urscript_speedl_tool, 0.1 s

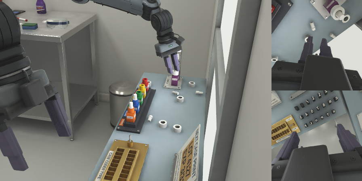R -160 315 399, 30 94 -17, -49 0 -87, 94. L 160 470 1104, 27 96 -5, 89 -23 39, 21. Base. Camera 586, 0 46 89, 100 -1 0

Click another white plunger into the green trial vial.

speedl(in_tool([0.000, 0.000, 0.000, 0.00, 0.00, 0.00]), a=5) # right
rq_move(0) # right
speedl(in_tool([0.023, -0.007, 0.190, 0.51, 0.54, -1.22]), a=5) # left
rq_move(199) # left
set_base([0.000, 0.000, 0.00])
